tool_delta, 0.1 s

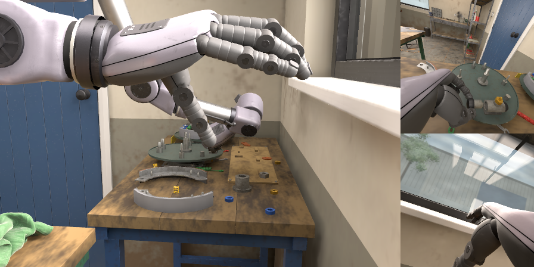R 47 36 365, 72 67 18, 69 -68 -25, 96, tips 15 -12 123, 26 105 124, 5 106 125, -16 106 122, -40 102 103. L 45 271 1203, 3 71 71, 99 -14 10, 10, tips 15 -28 124, 22 -61 125, 5 -45 63, -12 -43 55, -28 -40 51. Base. Camera 346, 0 19 98, 100 0 0

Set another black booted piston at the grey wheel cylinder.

R500500500500500500500i500500500 L496494519506508519490t508466486i497531484m500500500r500500500l500500500 B500500500
